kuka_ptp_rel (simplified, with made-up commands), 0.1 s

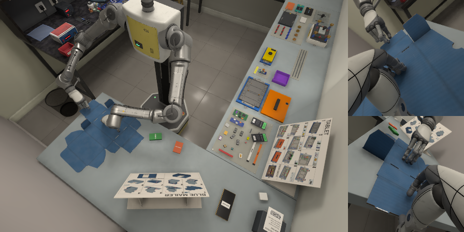R joints 23 52 -34 96 97 -56 -60, 561 -264 9, 5 21 -98, 21 95 21, 26, tips 15 21 122, 17 80 124, 7 47 81, -11 43 71. L joints 46 33 -62 96 75 -54 -34, 564 6 16, 2 -3 -100, 5 100 -3, 104, tips 9 11 132, 25 -112 135, 7 -113 135, -11 -113 131. Torso joints 809. Base. Camera 753 657 1092, -40 -28 -87, -57 82 0

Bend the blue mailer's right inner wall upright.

R: PTP_REL {A1 0.11, A2 -0.14, A3 -0.15, A4 0.23, A5 -0.33, A6 0.12, A7 0.45}
R: GRIP(25.6)
L: GRIP(92.5)
